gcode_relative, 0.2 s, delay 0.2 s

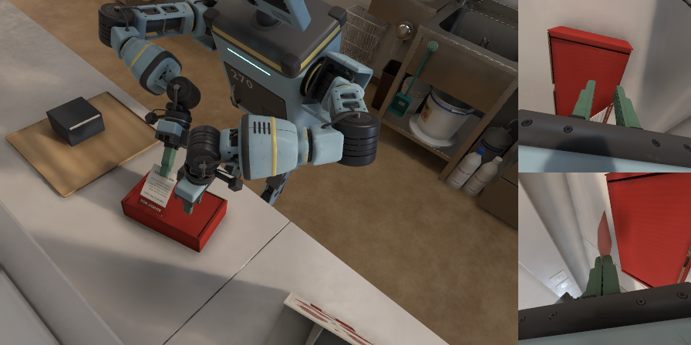R 542 89 160, 68 42 -60, -59 -18 -79, 0. L 550 199 144, 5 -13 -99, 97 26 1, 28. Base. Camera 906 600 890, -56 -36 -75, -66 74 13

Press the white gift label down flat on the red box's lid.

G4 P0
